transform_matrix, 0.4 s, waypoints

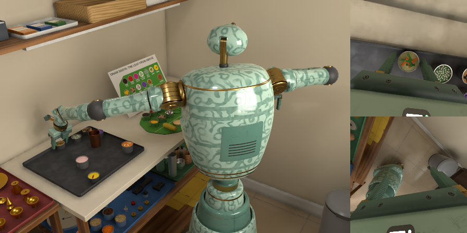R 339 -389 92, 0 0 -100, 0 -100 0, 110. L 417 762 30, 27 21 -94, 60 -80 -1, 63. Base. Camera -1211 535 994, 85 -21 -47, -25 -97 -3
right matrix: 1.000 0.000 -0.004 0.339 0.000 -1.000 0.001 -0.389 -0.004 -0.001 -1.000 0.092; gripper: 0.110
left matrix: 0.754 0.597 0.274 0.417 0.559 -0.802 0.212 0.762 0.346 -0.006 -0.938 0.030; gripper: 0.063
base: 0.000 0.000 0.000

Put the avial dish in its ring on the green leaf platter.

left matrix: 0.753 0.598 0.274 0.417 0.559 -0.802 0.212 0.762 0.347 -0.007 -0.938 0.030; gripper: 0.043
